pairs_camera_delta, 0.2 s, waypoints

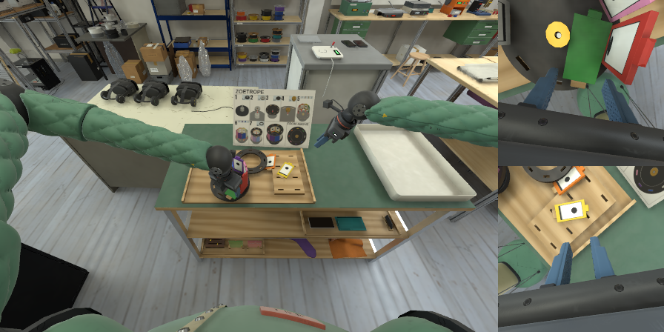R 281 -96 773, -36 44 82, 50 -65 57, 26. L -74 94 763, 9 54 84, 85 40 -35, 62. Base. Head 0 48. Camera 744, 0 -66 -75

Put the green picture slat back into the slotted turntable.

R: position x=-1 y=+1 z=+0 | L: position x=+0 y=+3 z=+4 rotation rx=+0.1 ry=+0.0 rz=+0.0 | base forward=+0 left=+0 turn_left=+0.0 | head pan=+0.0 tilt=-0.1
